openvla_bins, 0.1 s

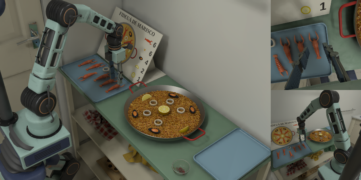R -99 -63 1791, 0 78 62, 65 47 -60, 47. Base. Camera 1898, 0 -79 -61

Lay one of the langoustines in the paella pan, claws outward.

127 132 132 128 128 128 61 128 128 128
